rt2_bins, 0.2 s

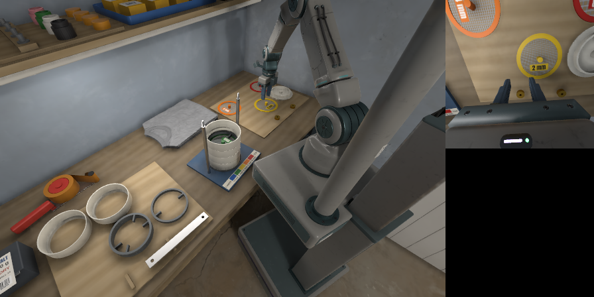R 569 -136 116, -1 1 -100, 31 -95 -1, 38. Base. Camera -195 511 736, 62 -30 -73, -47 -88 -3

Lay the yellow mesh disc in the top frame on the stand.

0 146 108 109 128 128 141 166 128 128 128
